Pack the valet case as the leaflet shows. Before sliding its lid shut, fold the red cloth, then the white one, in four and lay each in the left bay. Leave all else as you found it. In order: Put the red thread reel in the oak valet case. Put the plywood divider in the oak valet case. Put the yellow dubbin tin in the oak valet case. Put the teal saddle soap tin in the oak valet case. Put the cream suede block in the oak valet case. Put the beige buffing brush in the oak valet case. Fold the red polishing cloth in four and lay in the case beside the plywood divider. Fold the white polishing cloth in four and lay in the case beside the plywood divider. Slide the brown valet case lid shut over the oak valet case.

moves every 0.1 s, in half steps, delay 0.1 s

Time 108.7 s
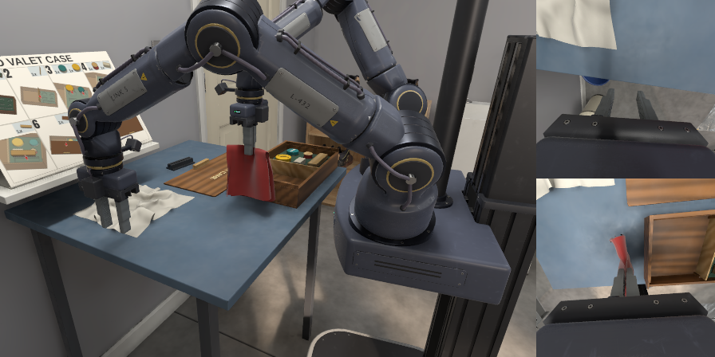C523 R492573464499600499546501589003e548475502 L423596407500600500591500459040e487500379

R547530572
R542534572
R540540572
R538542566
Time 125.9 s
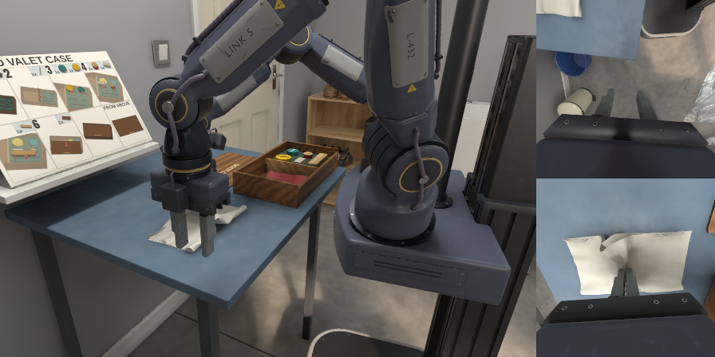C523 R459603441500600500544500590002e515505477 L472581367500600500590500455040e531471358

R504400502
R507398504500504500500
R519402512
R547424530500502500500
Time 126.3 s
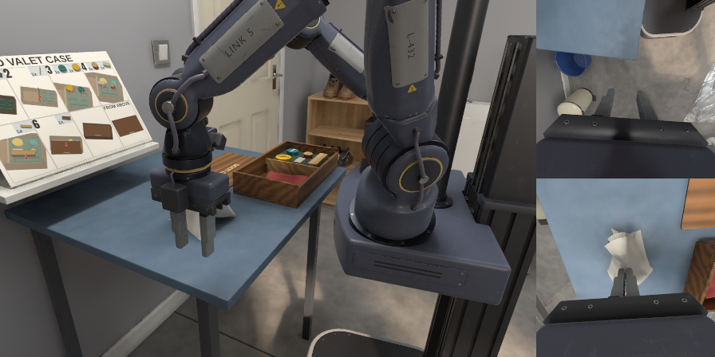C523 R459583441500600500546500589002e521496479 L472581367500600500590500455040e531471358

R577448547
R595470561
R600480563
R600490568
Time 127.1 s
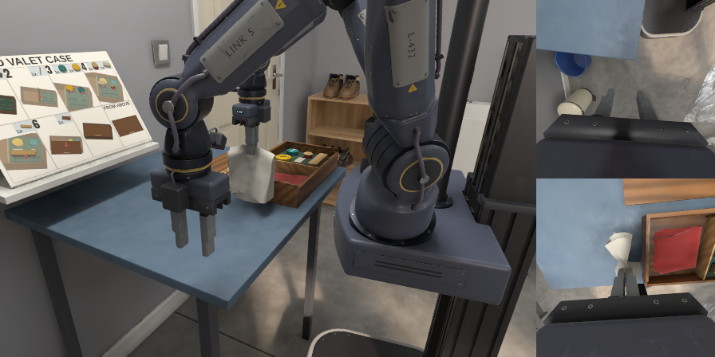C523 R493574465499600500546500589002e549474498 L472581367500600500590500455040e531471358

R548532578
R545538576
R542540572
R539542569
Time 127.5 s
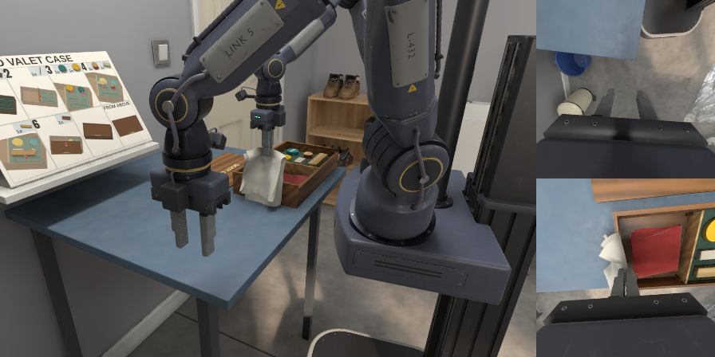C523 R502581481500600500546500589002e556472507 L472581367500600500590500455040e531471358

R537544565
R535550564
R533550559
R530548553
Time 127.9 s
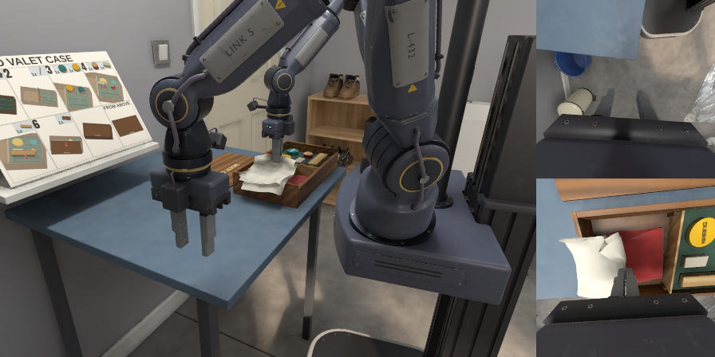C523 R509591494500600500546500589002e558473512 L472581367500600500590500455040e531471358

R526544546
R522542540
R522538536
R520536532
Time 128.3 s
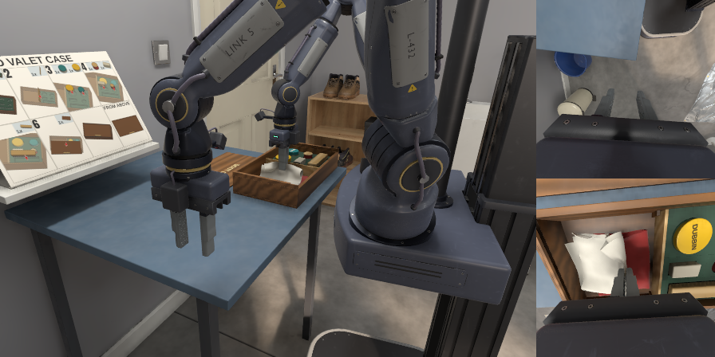C523 R514600504500600500546500589002e556476516 L472581367500600500590500455040e531471358

R515530528
R510518516
hold
R502500501
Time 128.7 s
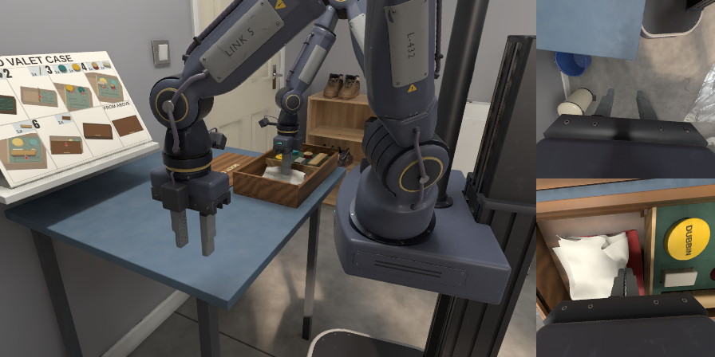C523 R517605508500600500546500589002e553478518 L472581367500600500590500455040e531471358

hold
hold
hold
R503498499500500500524
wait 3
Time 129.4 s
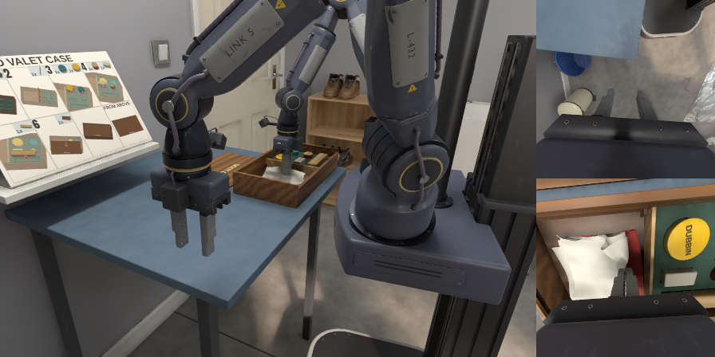C523 R517605508500600500546500589002e553478518 L472581367500600500590500455040e531471358

hold
hold
R502494501
R502482501
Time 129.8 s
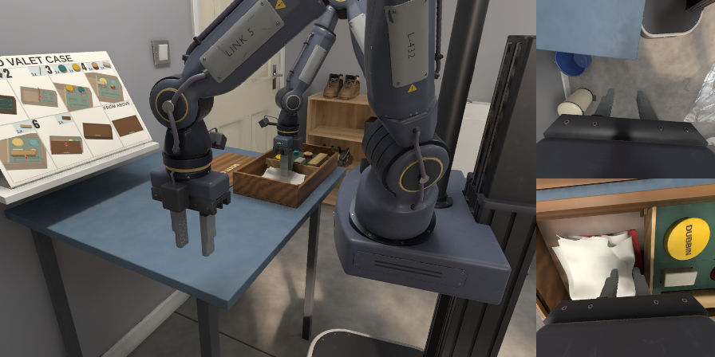C523 R517605508500600500546500589026e553478518 L472581367500600500590500455040e531471358

R500468500
R501454498
R502442501
R502436501
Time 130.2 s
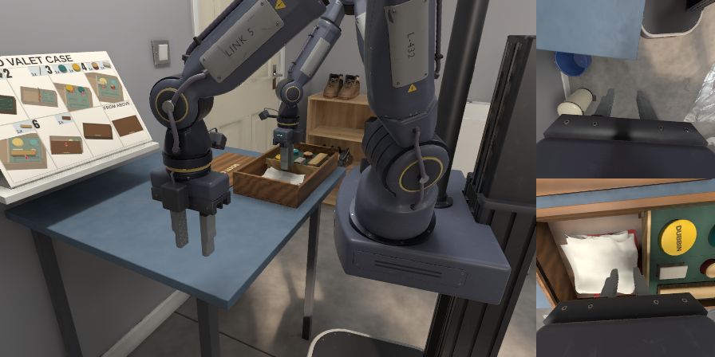C523 R517598508500600500546500589026e559475518 L472581367500600500590500455040e531471358

R502438501
R501450498
R502470501
R502488501
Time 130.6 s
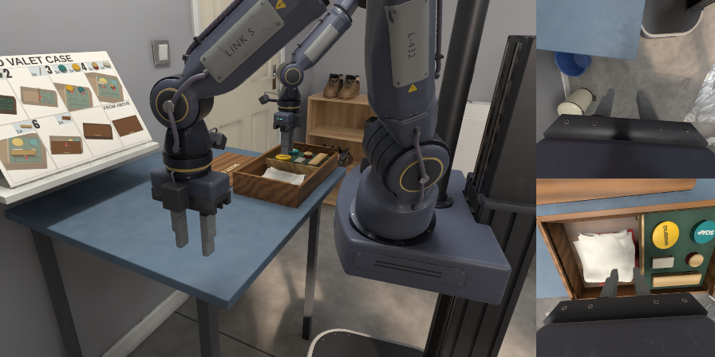C523 R517587508500600500546500589026e569471516 L472581367500600500590500455040e531471358

R502496501
hold
hold
B499498501
B497492504
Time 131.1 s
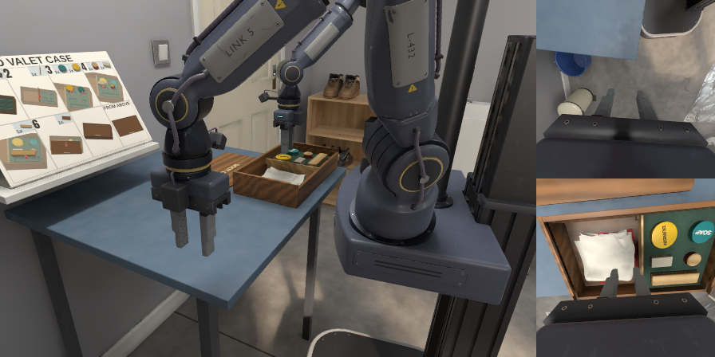C523 R517586508500600500546500589026e571471516 L472581367500600500590500455040e531471358

B493483507
B489473511
B486464515
B483456519
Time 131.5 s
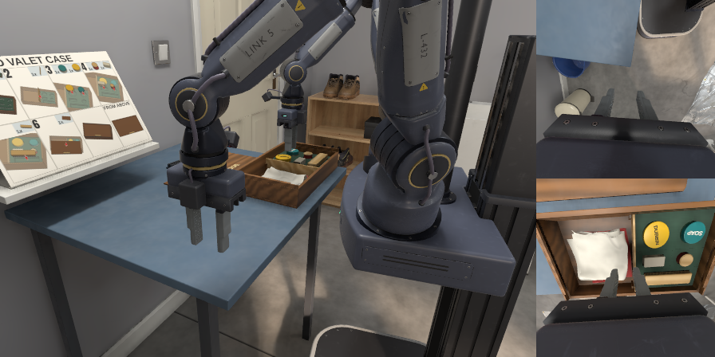C523 R520586513500600500544500590026e574471521 L480581371500600500591500458040e537471362

B480448522
B478442524
B476437526
B475434528
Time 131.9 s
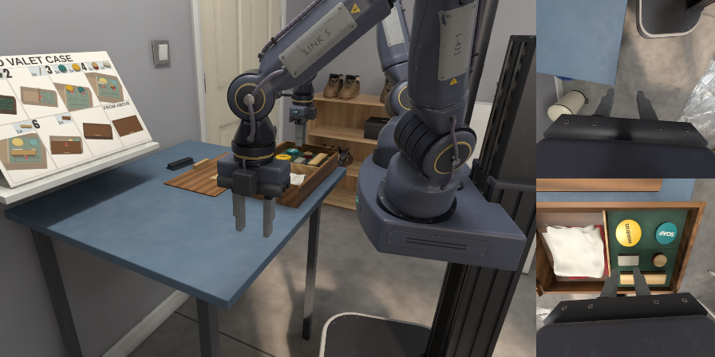C523 R530586527500600500538500592026e582471537 L498581382500600500593500463040e555471376

B475434528
B475432529
B475434528
B476435527
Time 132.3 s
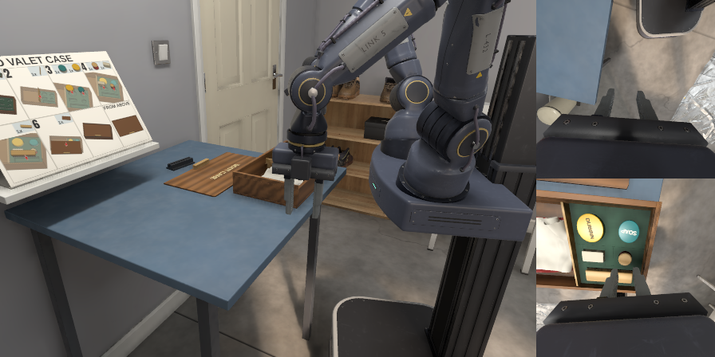C523 R540586545500600500530500595026e591471559 L520581399500600500596500471040e577471397

B477440525
B479445523
B481452520
B484458517
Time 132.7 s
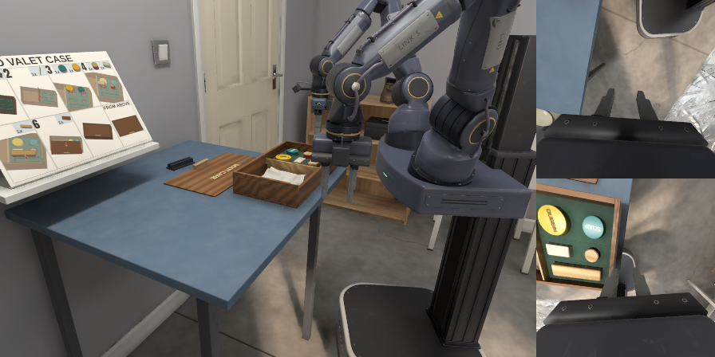C523 R548586562500600500524500597026e598471580 L539581415500600500598500478040e596471417

B487466514
B491476510
B494486507
B497494504
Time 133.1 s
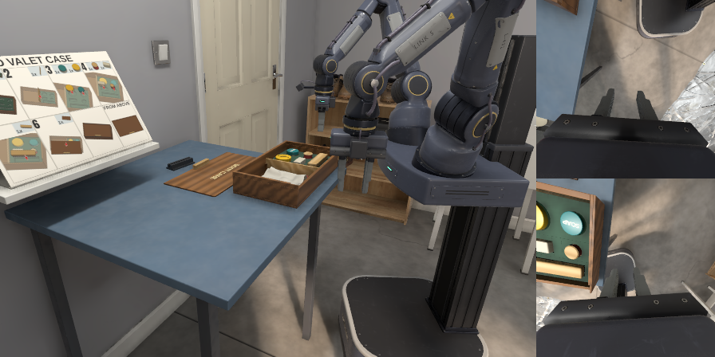C523 R552586572500600500520500598026e601471593 L548581424500600500598500482040e607471430

B499496506
B499491513
B498484524
B497477534
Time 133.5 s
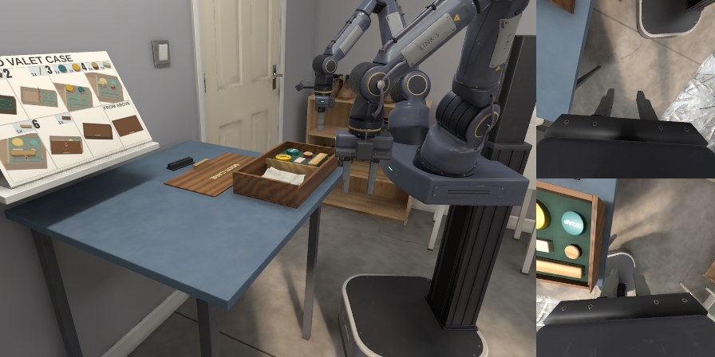C523 R551586571500600500517500598026e601471595 L551581423501600500599500484040e609471432

B496471542
B495467549
B495462557
B495457564
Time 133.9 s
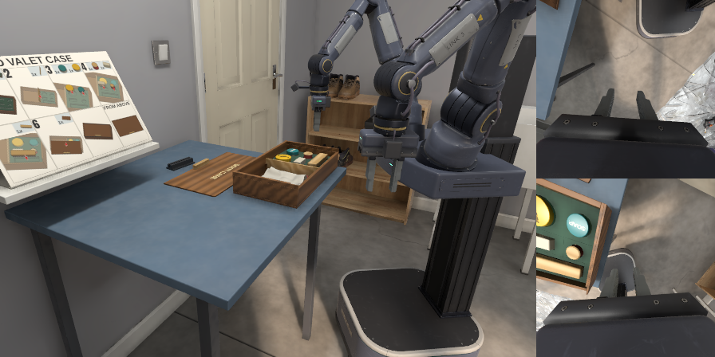C523 R547586572500600500505500600026e594471601 L566581425500600500600500497040e621471440

B495452571
B495449575
B495445581
B494444582
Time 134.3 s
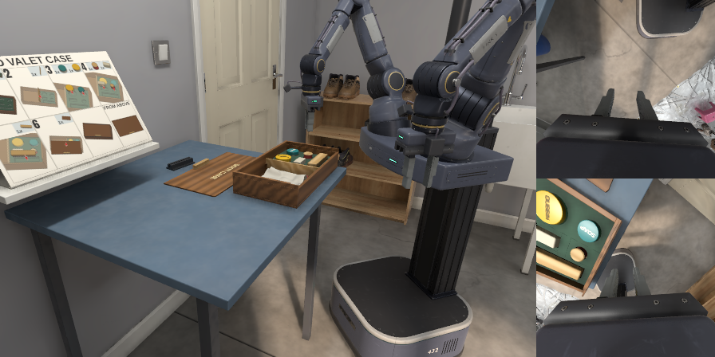C523 R540586571500600500484500599026e580471609 L588581431500600500598500518040e639471457

B494442586
B494443584
B495441588
B495443585
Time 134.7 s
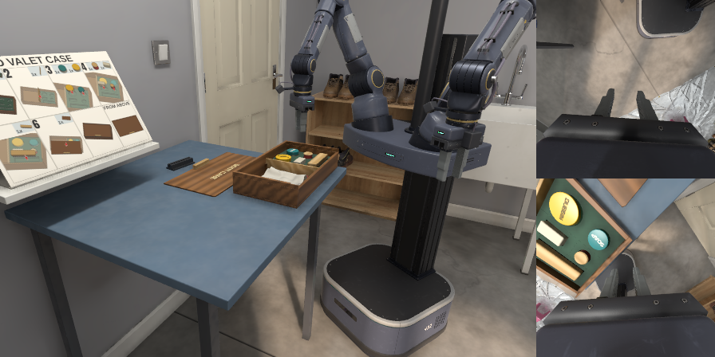C523 R532586568500600500461500592026e562471615 L613581445500600500591500541040e655471481

B494444583
B494446580
B495449576
B495452571
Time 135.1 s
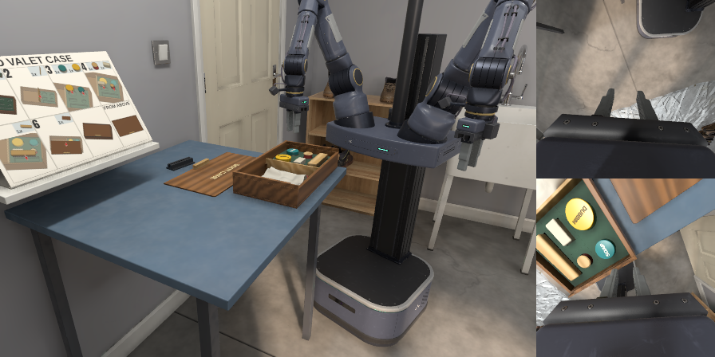C523 R524586564500600500440500580026e543471616 L632581463500600500579500561040e665471508

B495457564
B495462556
B496467548
B496472542
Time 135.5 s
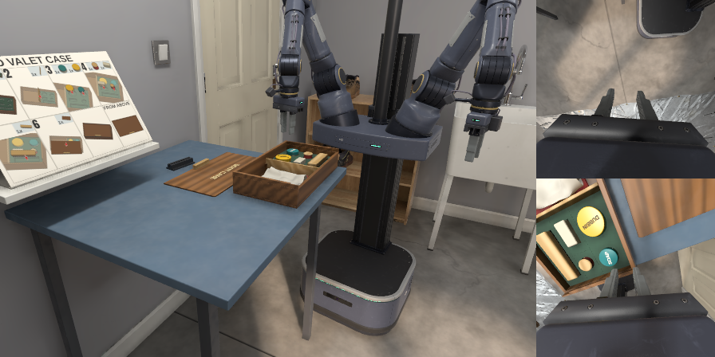C523 R520586560500600500427500568026e528471614 L644581479500600500567500574040e668471531

B497479532
B498485523
B499491513
hold
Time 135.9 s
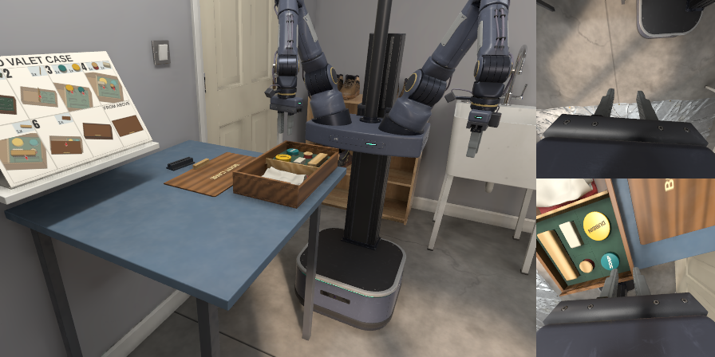C523 R518586557500600500421500562026e521471611 L648581488500600500560500580040e668471543

hold
hold
R475500496500498500512
R445502490500496500500
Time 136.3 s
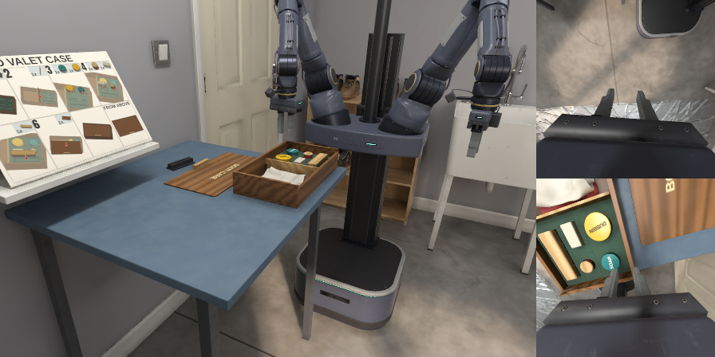C523 R518586557500600500421500561026e520471611 L649581488500600500560500580040e668471544

R411504485500494500500
R389504480500492500500
R377504479500492500500
R373506477500492500500
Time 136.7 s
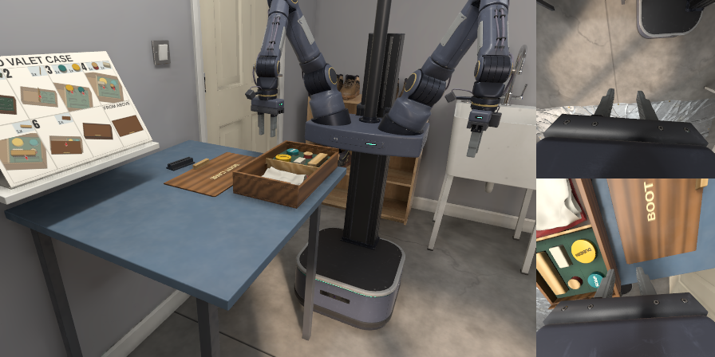C523 R495587552500600500418500557038e512476607 L649581488500600500560500580040e668471544

R371506476499492502500
R369506477499492502500
R371504476499492502500
R373504477499492502500
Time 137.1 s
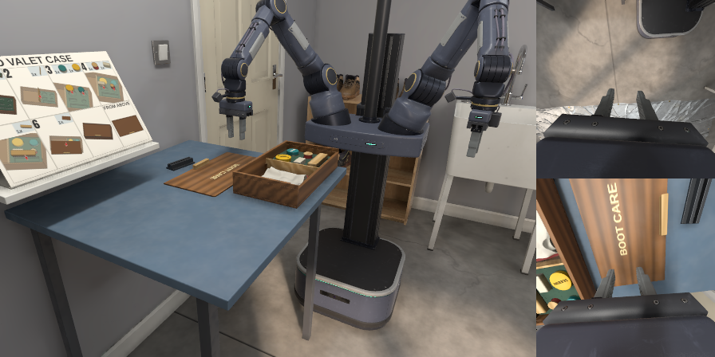C523 R471588548501600500415500553038e505482603 L649581488500600500560500580040e668471544

R376508476499490502500
R384516478499492502500
R417542483499494502500
R453564492
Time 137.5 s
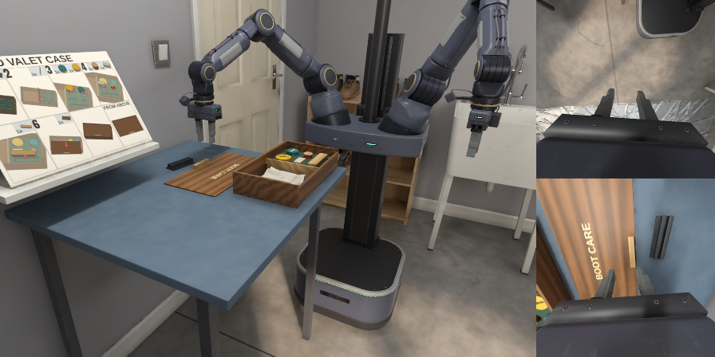C523 R446591543500600500412500547038e494496596 L648581488500600500560500580040e668471544

R481566497
R496550500
R502530501
R502512501
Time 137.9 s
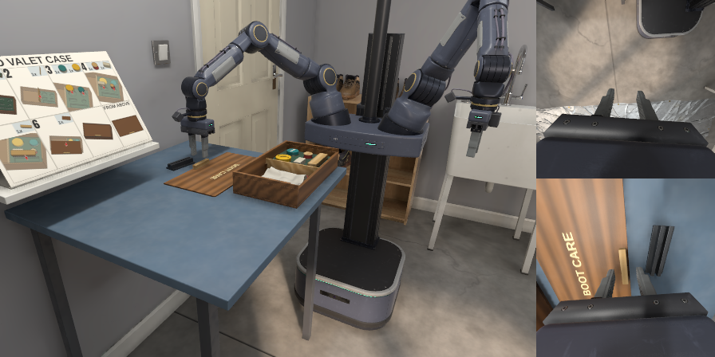C523 R442603542500600500412500547038e489506592 L648581488500600500560500580040e668471544

R502502501
hold
hold
R502498501
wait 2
R502498501
R503498499
